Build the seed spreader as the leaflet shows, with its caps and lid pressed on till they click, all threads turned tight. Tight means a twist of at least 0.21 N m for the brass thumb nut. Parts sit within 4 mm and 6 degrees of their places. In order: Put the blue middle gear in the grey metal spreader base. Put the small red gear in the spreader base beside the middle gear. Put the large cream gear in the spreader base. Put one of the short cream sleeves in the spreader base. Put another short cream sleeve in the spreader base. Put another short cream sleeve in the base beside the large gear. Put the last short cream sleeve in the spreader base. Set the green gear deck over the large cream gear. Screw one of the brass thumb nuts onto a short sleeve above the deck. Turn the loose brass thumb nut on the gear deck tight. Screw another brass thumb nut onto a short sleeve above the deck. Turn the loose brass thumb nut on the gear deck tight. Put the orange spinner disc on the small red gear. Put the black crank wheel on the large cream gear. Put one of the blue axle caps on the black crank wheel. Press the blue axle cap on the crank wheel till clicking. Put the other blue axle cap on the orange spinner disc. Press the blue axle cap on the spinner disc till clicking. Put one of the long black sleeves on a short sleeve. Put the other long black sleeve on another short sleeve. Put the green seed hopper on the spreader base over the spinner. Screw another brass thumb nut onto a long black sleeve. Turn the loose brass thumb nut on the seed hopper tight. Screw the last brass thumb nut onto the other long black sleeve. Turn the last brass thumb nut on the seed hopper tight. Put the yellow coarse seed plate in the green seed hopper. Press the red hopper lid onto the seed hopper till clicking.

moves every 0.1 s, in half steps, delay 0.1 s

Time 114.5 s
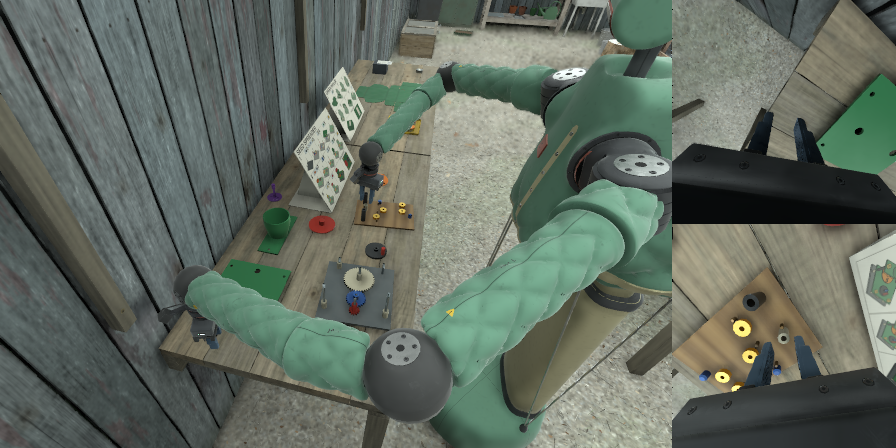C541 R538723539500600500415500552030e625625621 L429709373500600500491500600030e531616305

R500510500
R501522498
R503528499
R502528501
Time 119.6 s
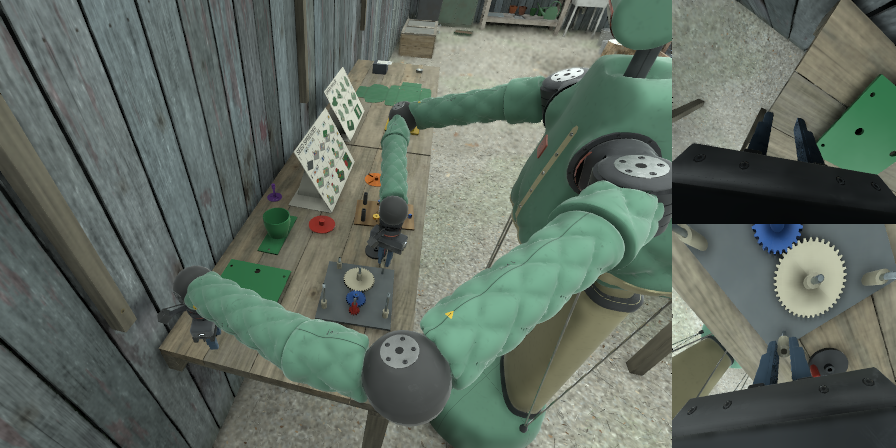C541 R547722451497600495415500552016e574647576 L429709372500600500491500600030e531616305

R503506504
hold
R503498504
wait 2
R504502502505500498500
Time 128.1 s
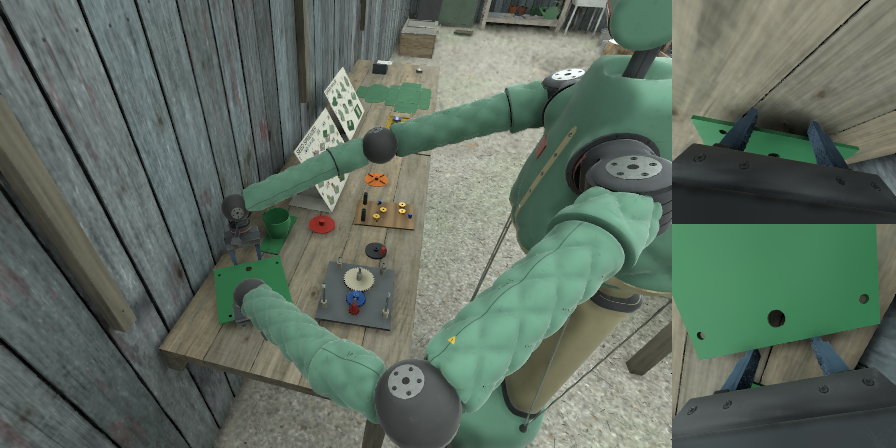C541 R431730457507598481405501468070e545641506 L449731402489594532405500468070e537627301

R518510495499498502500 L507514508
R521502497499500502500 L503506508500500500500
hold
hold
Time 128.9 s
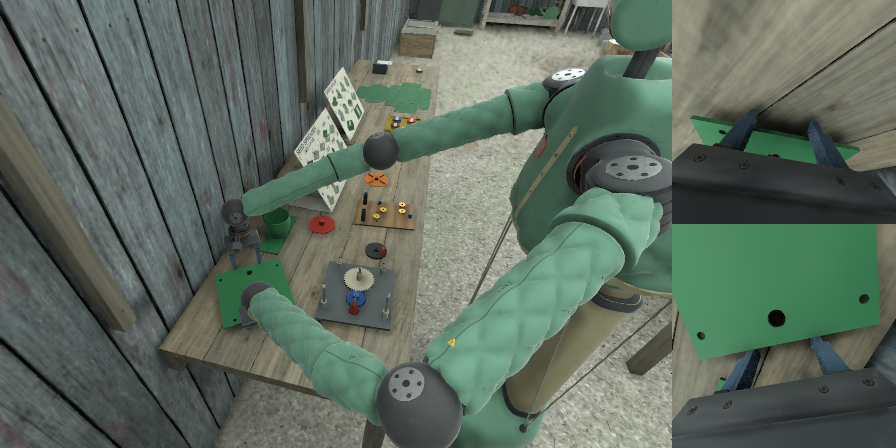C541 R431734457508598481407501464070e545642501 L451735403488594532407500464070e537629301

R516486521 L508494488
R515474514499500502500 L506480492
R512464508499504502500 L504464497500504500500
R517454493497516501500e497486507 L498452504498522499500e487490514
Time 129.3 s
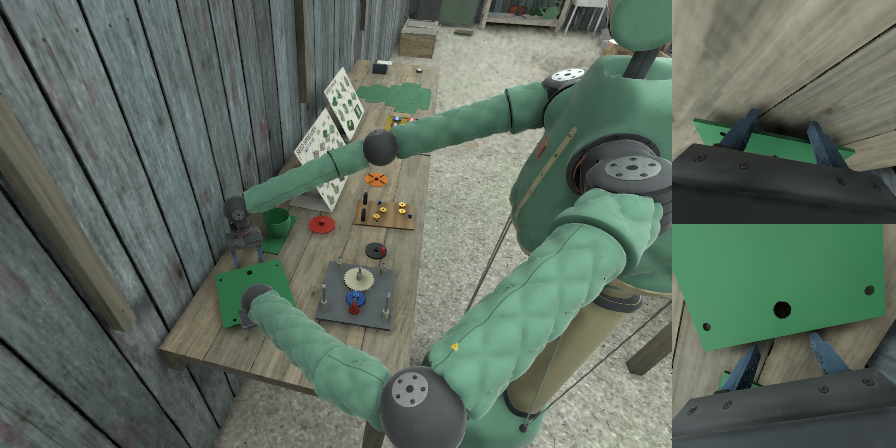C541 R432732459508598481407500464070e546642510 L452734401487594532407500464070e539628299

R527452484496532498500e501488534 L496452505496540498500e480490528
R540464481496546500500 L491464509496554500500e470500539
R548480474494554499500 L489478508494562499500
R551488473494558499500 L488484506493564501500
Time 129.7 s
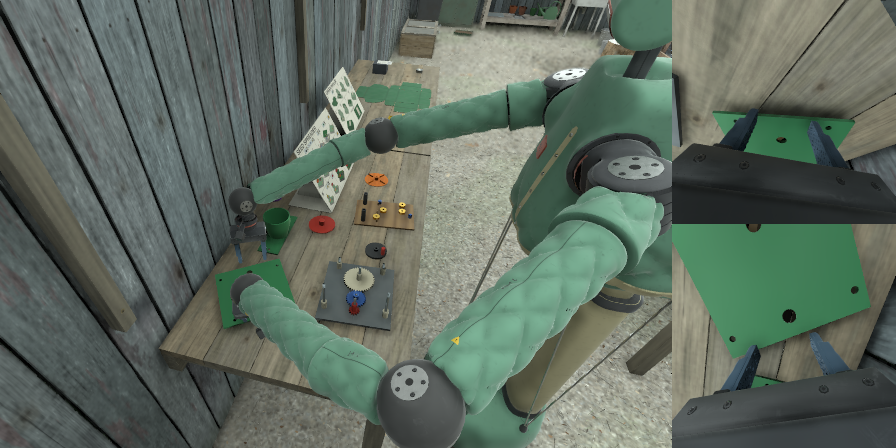C541 R437724456503597478401499485070e547640525 L450725402496595532401500490070e536625301

R551490471494560499500 L488490506495564502500
R553492472493560501500 L488494503495564502500
R552492474493558501500e515512529 L487494505495564502500e463508562
R551492476495558502500 L487494505494564504500
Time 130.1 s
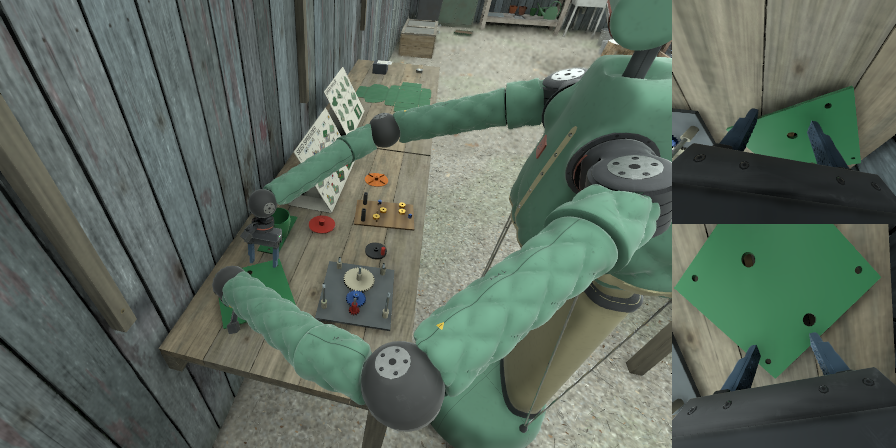C541 R448723450492596475404499528070e552643540 L447723403510596527407500536070e532626308

R551490476495560502500 L486492507494566504500
R552492474495560502500 L485494504493564505500
R551490476496560503500 L485494504495564506500e468508562
R551492476496560503500 L485494504497564505500e472504558
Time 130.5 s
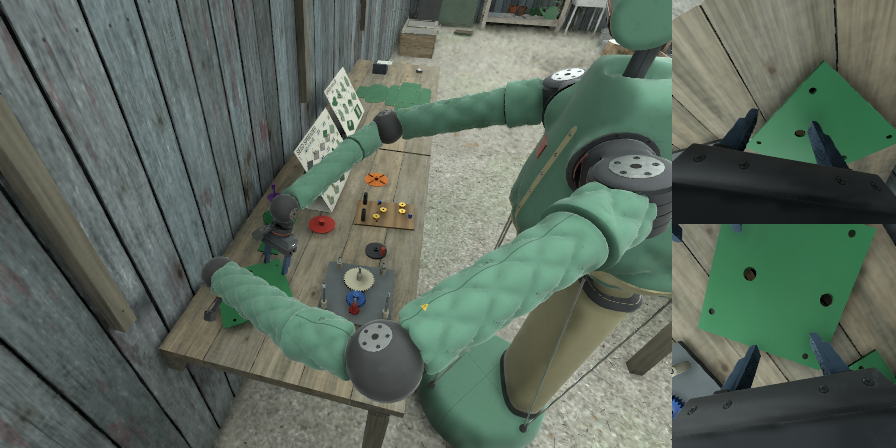C541 R458721445480595477425500566070e556644548 L443723403518597516434500575070e526626317

R550496479496558505500 L483494503497564505500e471502560
R541506484496546503500 L483494503497564507500
R530514488497532501500 L482492505497566507500
R516516494499518502500 L482496505499566506500
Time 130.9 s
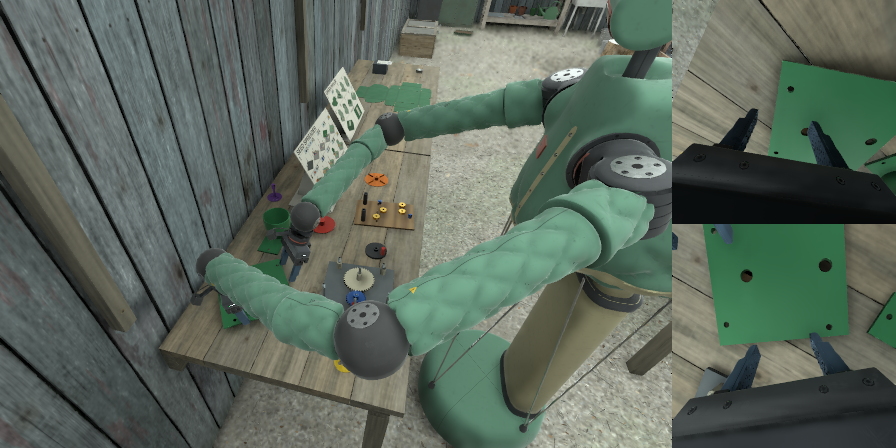C541 R468721440469594485457500590070e559648550 L439722404518598505475499597070e522624324

R507514499 L483496507499566506500
R504506502 L482494505501562507500e485506541
L481492507501564507500e485502541
L481492507501564507500e485504540
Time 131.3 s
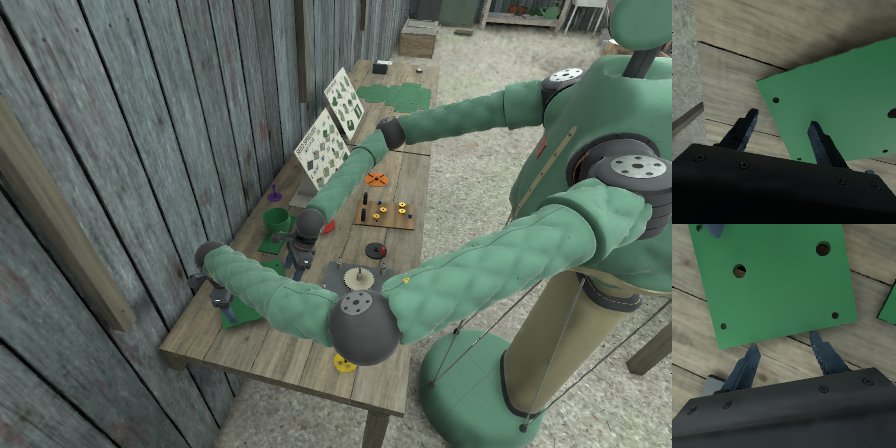C541 R469725439468594488464500593070e559651549 L435722405515599497523499597070e520623329

L480492508502564505500e488506539
L481494507504564506500e488508534
L481494507504564506500e488510534
L481494507505562504500e492512531
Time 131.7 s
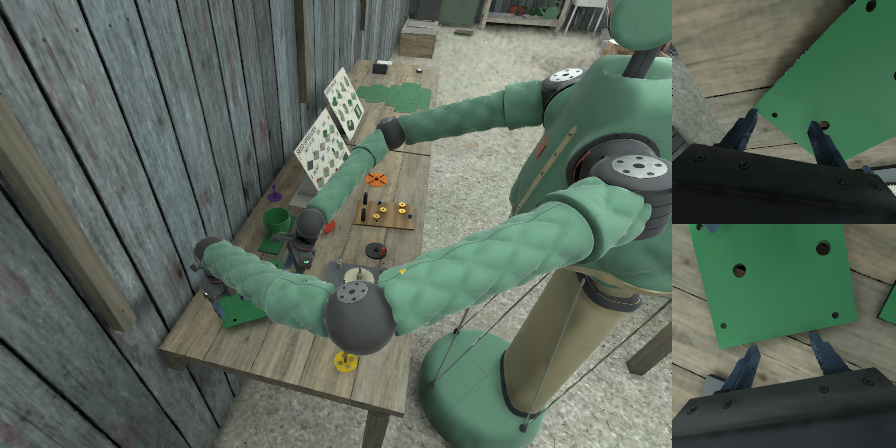C541 R469725440468594488464500593070e559651549 L430721406508600494566499575070e518622332

L482494509505564504500e492512531
L482494509505566504500e492514531
L481494511505566503500e493514532
L484494510505564503500e491516533
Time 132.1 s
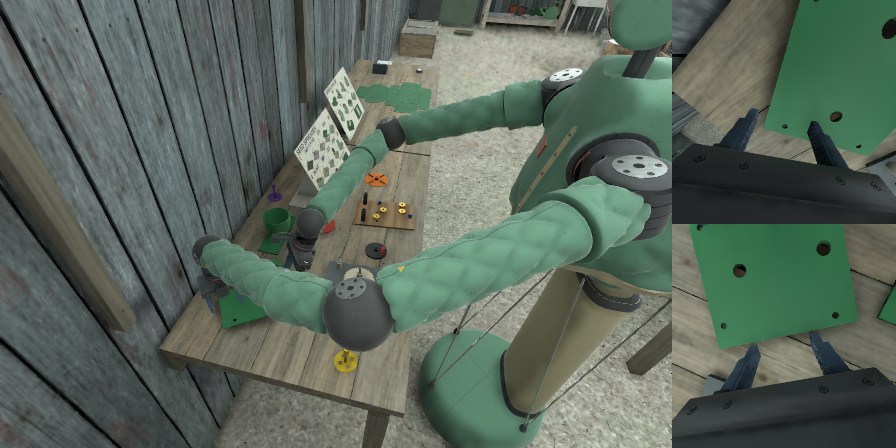C541 R469725439468594488464500593070e559651549 L426721408502600495593500537070e518622334

L484494510505564503500e490516535
L482492509506564501500e491516538
L482492509504566500500
L485494508504566500500
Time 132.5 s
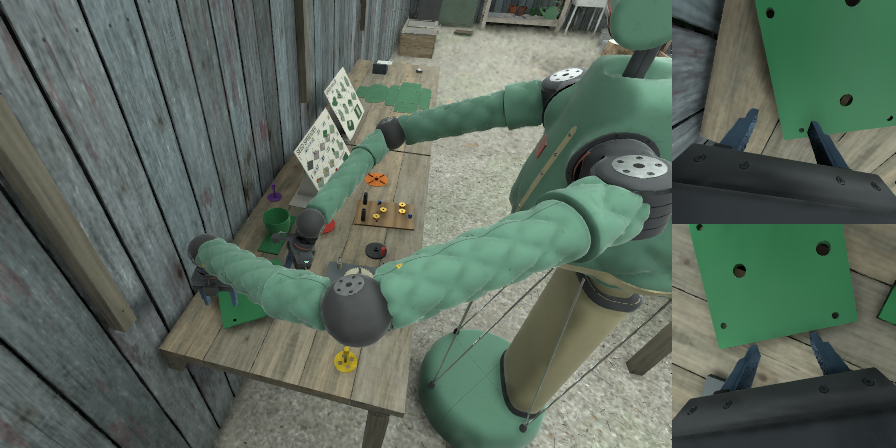C541 R469725440468594488464500593070e559651549 L421721410500600499600500491070e517622336

L487494509505564498500
L484492510505564498500
L484492510505564498500e487516556
L485494508504564497500e487516560
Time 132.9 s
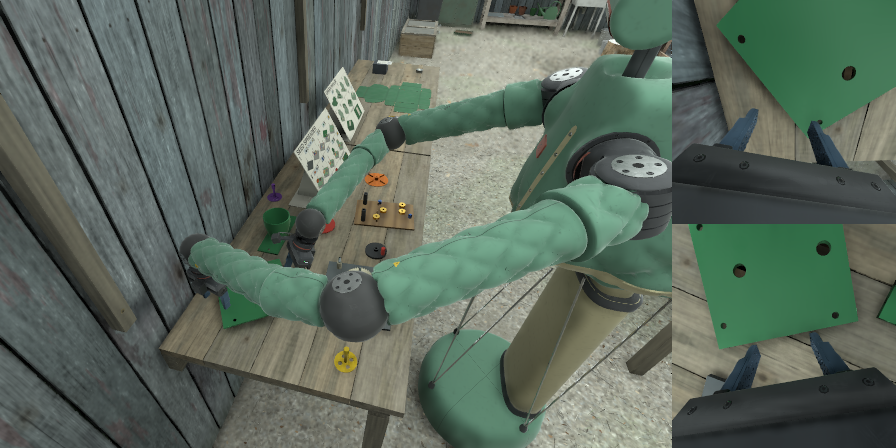C541 R469725439468594488464500593070e559651549 L418720411502600503584500446070e516624340

L485494508504566497500e487520565
L487504509504562495500e490528571
L488512507502554496500e490530577
L496516505501534498500e490528568
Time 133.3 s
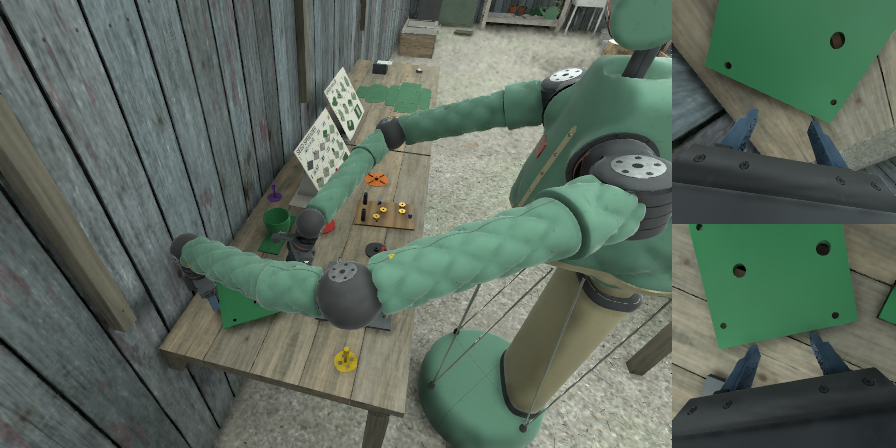C541 R469725440468594488464500593070e559651549 L414721413506600504550501413070e515625347

L501512503500516500500
L504504500
hold
L503496499
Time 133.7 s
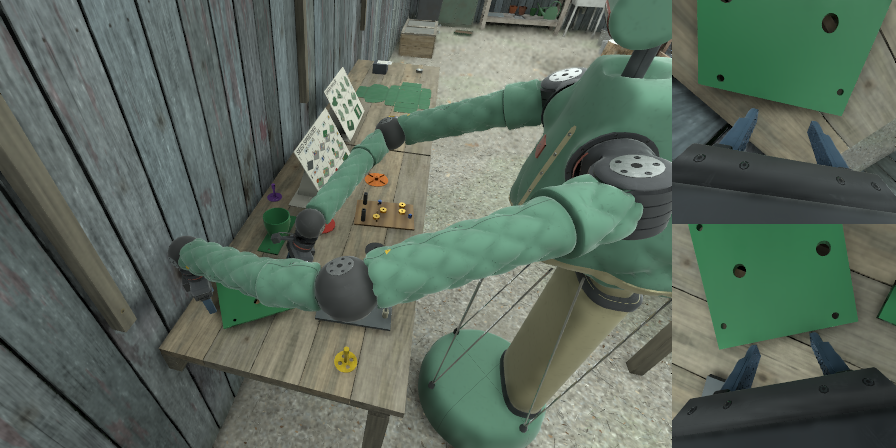C541 R469725439468594488464500593070e559651549 L413724414508600504536500407070e514627351

hold
R501500503 L502498501
R503510504 L504508502
R505520504 L505520503
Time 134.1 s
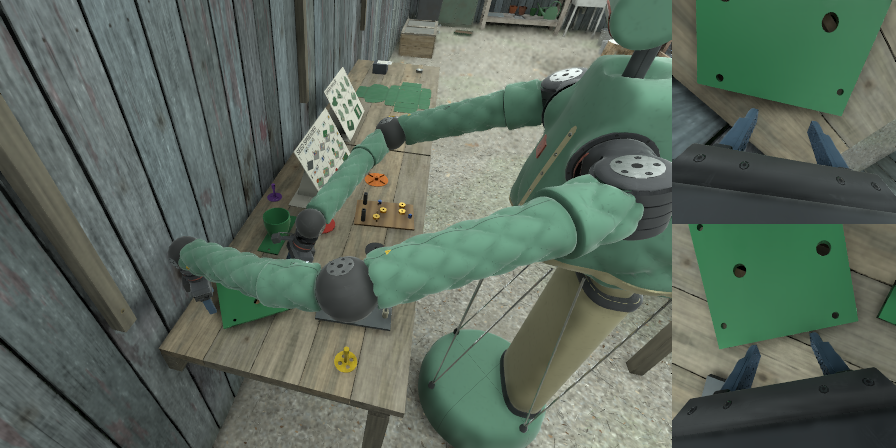C541 R469725440468594488464500593070e559651549 L413724413508600504536500407070e514627351

R505530504500502500500 L505530503500502500500
R505534504e500516482 L504532502
R505530503 L504530502
R502518501 L505520503
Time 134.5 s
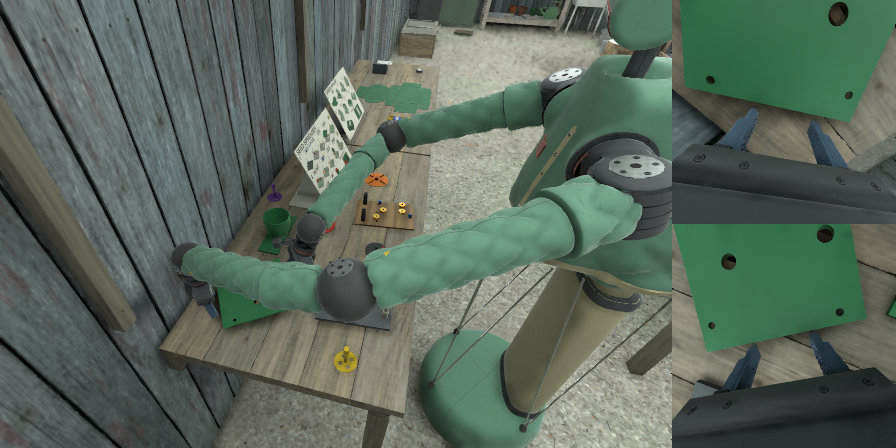C541 R470731440468594488465500594070e560654548 L413731414508600504535501406070e514631353

R498512499 L509510504
R493502497 L513498504
R493496497 L514494502
R495494497 L510494503
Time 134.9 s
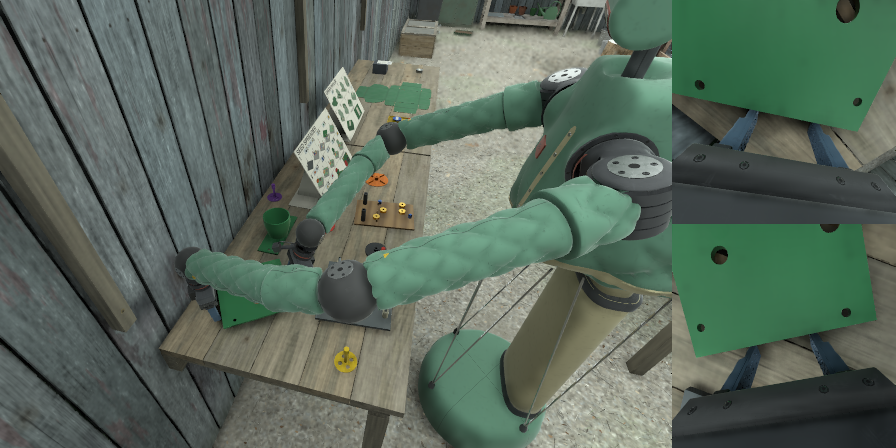C541 R469735440468594488465500594070e560655546 L414734414508600504535500406070e515633354

hold
L505496504
R502496501
hold
hold
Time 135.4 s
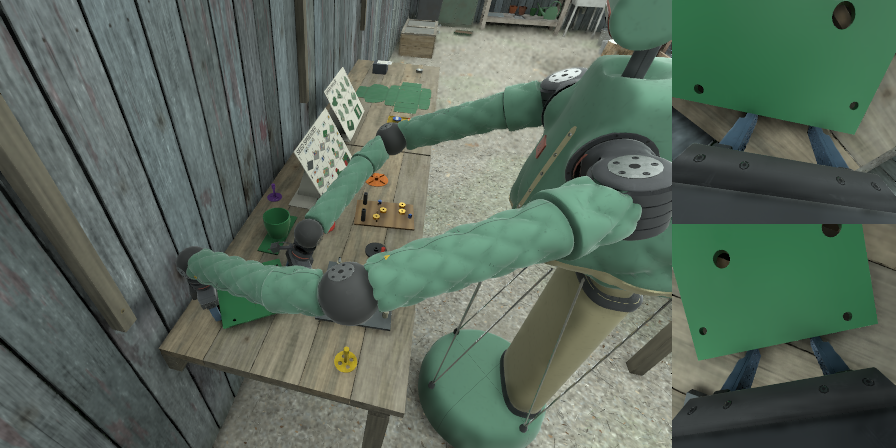C541 R468735440468594488465500594070e560655546 L415734414508600503535500406070e515633353

R500496500 L507496503
R498494499 L509494504
R498484499 L509484504
R498470499 L509470504
R499456502499496502500 L514456502501496498500
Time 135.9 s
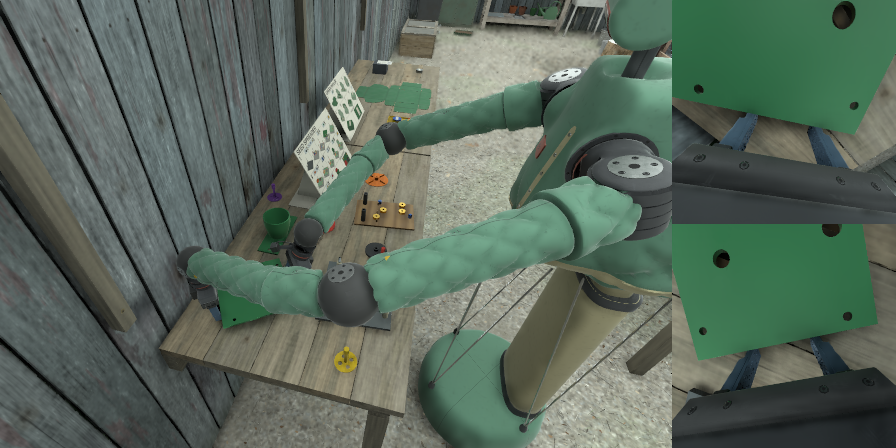C541 R468733440468594488465500594070e560654546 L415733414507600503535500406070e515632352

R504446506499492502500 L522446500501492498500e496482498
R509440513499484502500 L537444493501484498500
R514440522499476502500 L551442487501476498500
R518444527499468502500e501468534 L565448480501468498500
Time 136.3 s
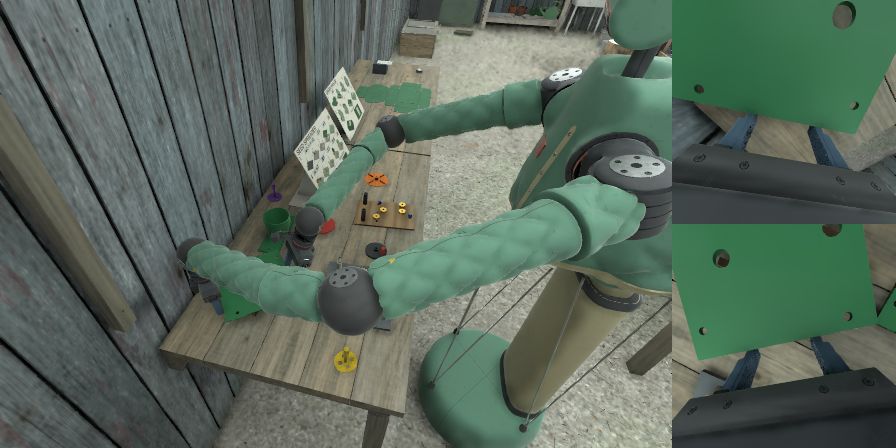C541 R470723442469594485456500590070e560650550 L419723412507600504544501410071e516626344

R519450529499466502500 L572452479501466498500
R517452528497464501500 L578454482501464498500
R516458527498464499500 L578456484502464496500e523482442
R514460527499462502500 L580460485502464496500e520482450
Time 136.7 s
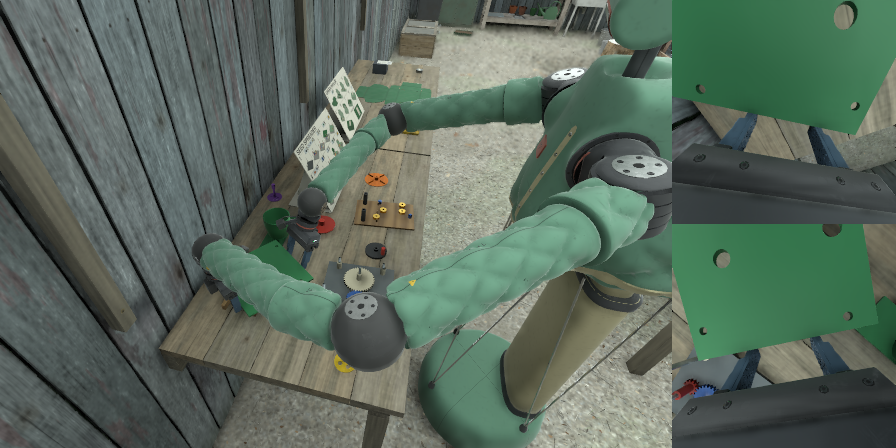C541 R474714448475594478435500576070e562643561 L433714407505600506566501425071e521620325

R511464523499464502500 L581466488502464496500
R512470521499464502500 L583470489501464498500
R511472519499464502500 L584474491501464498500
R510476516499464502500e498486504 L587478495502464496500
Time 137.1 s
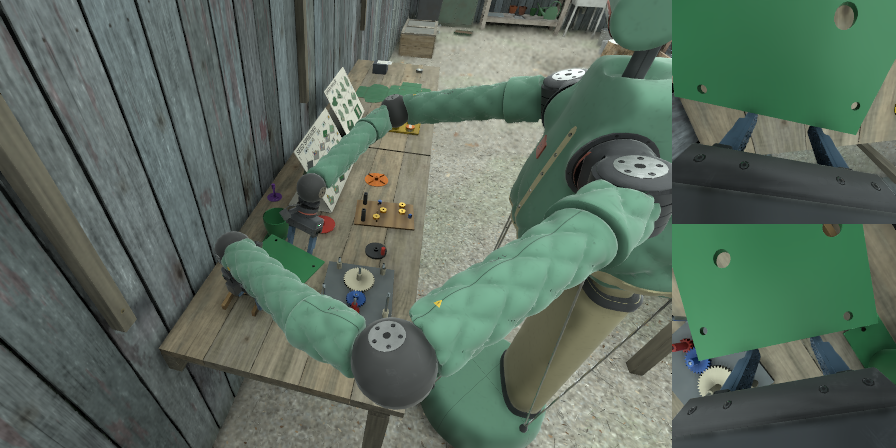C541 R477708454482594472416500555070e564638568 L449708403503600507584501446070e528615310

R508480515497464501500 L586482497502466496500
R507484512497464501500 L587484499501466498500
R507488508499464502500 L590488503501464498500e520496472
R506488505499464502500 L586490506502464496500
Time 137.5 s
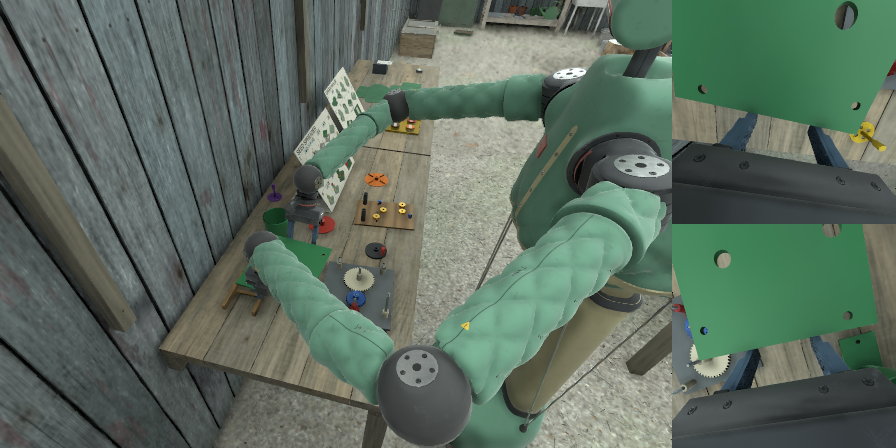C541 R479705458490594468404500530070e566635571 L465705401501600508596501471070e536614298

R507492503497464501500 L587490508504464497500
R506494501498464499500 L586494510503466499500
R508494497500464500500 L587494513503464499500
R505494494499464502500e483500474 L585494516503464499500
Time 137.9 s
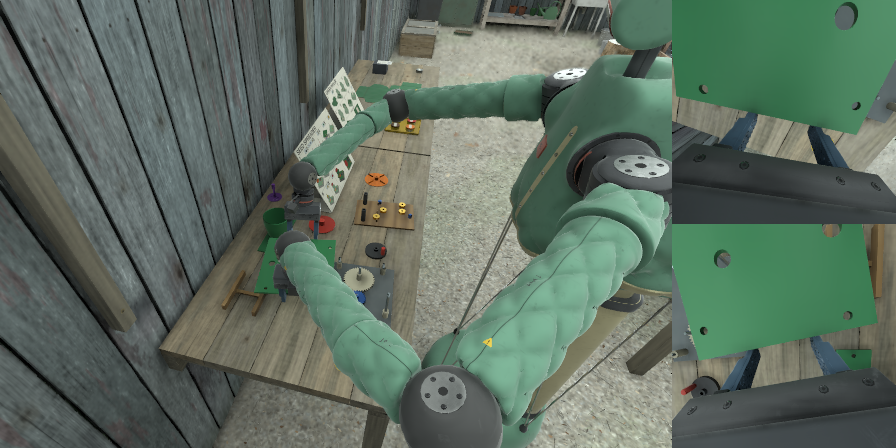C541 R480704459500594466400501502070e565634571 L483704401499600508600501498070e542613291

R506494492497464501500 L584494520503466499500
R507494490497464501500 L583494522501464498500
R511496487497464501500 L581496525503466499500e502510501
R511496485497464501500 L578494526503466499500e498508504
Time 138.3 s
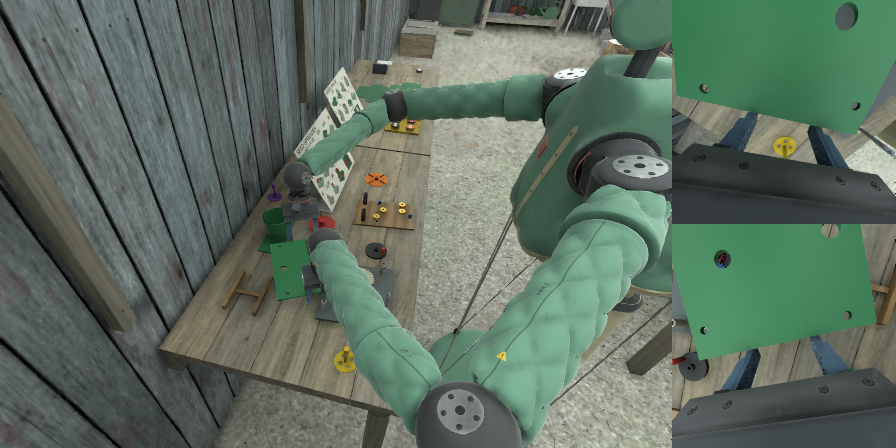C541 R480704459509594468403500475070e563633568 L500704403497600508597501526070e546614286

R511494481498464499500 L577494528503466499500e497514505
R513494477498464499500 L577494530503464499500e495518511
R514494476497464501500 L575494534503464499500e491520514
R517496475497464501500 L571494536502466501500e485516517
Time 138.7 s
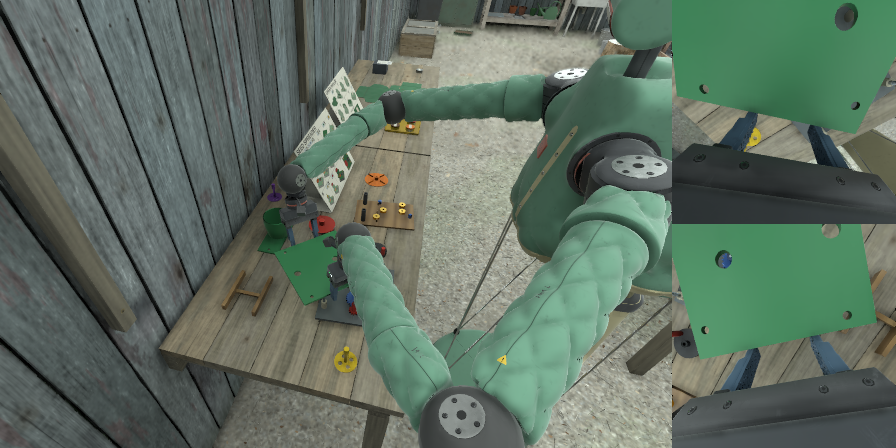C541 R482704456517594471414500449070e560633564 L515704408496600507586500551070e547616286

R519498474498464499500 L570496538502466501500
R521496470498464499500 L568494539502464501500
R524498469498464499500 L565496540502464501500
R524496467498464499500e479500457 L560494542504466502500
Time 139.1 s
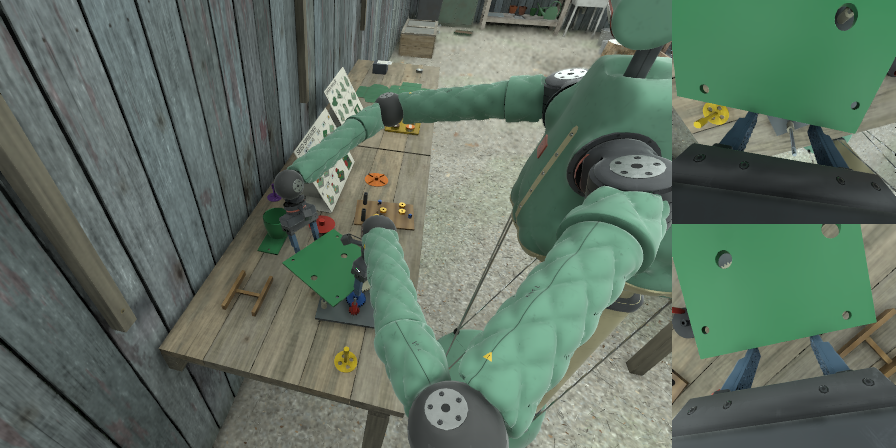C541 R484704452524594477431500428070e557632558 L530704414494600505569500573070e545620289

R527496466498464499500 L560496542504464502500
R530496466498464499500 L555494542502466501500
R532496465498464499500 L554494544502466501500
R536496462498464499500 L551496547502464501500
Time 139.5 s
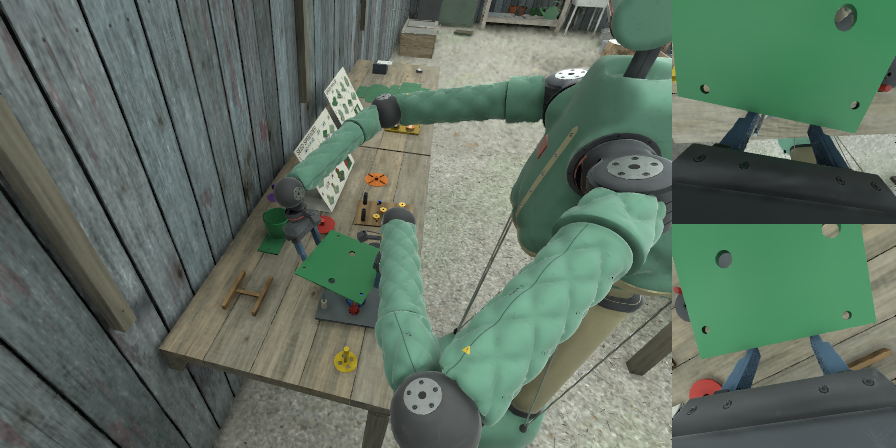C541 R488704446529594485453500412070e553631552 L543703422493600504547500588070e541626296

R538496463499464497500 L547496545501464503500e471532551
R537500464499468497500 L540498541501468503500e475528548
R533504469499472497500 L531502537501474503500
R526508479498484499500 L517508524501484503500
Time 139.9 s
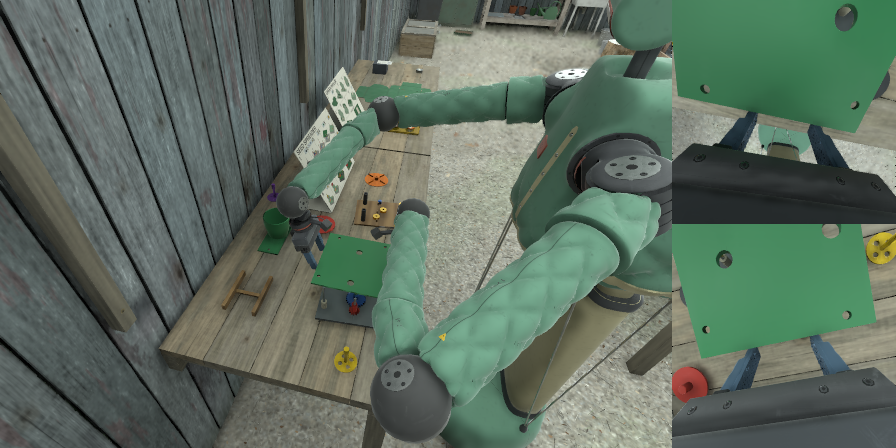C541 R494704439533594493478501403070e550631545 L552704430493600502522500597070e535633306

R519512489498494499500 L506510512501494503500
L499504506
hold
L496496505501502503500
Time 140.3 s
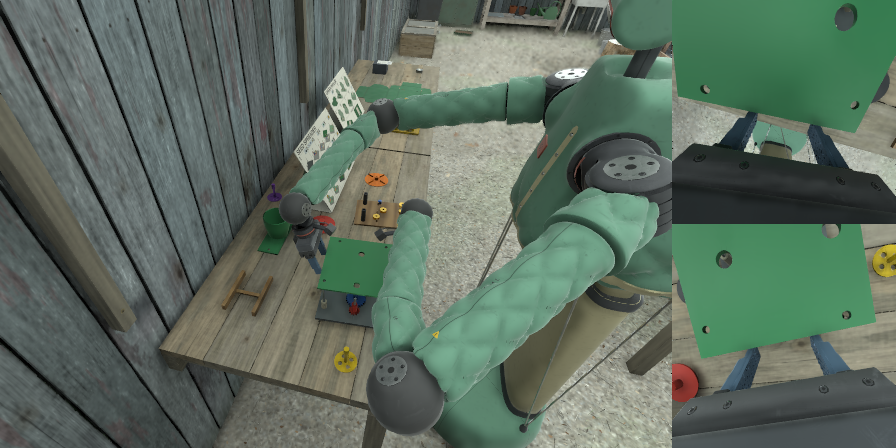C541 R496706437533594495483500401070e550632543 L555706432493600501516500599070e534637309

hold
R508500497
R508506497497504496500 L495500502499504502500
R507514499 L494506499
R507516499497504496500 L494510499500504500500
R508514497e498512486 L495512502
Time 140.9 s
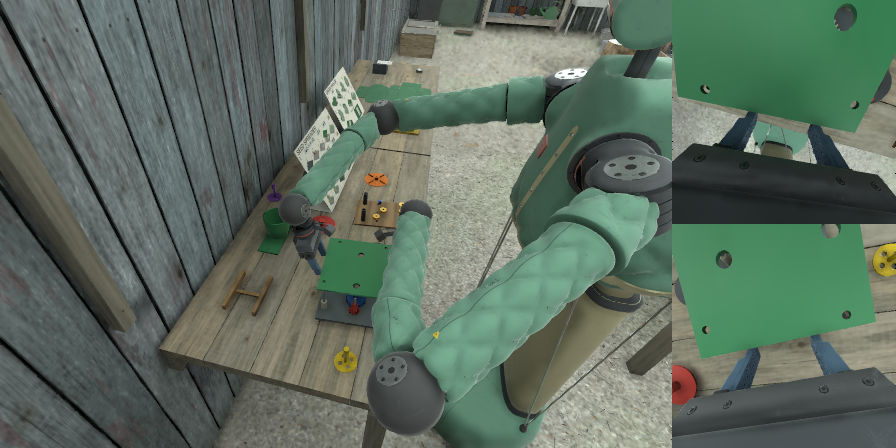C541 R495708437533594494483500401070e550633542 L554707431493600501517500599070e535638309

R510514498 L496514503
R510516498 L496516503
R510516498 L496514505
R510512498 L496510505
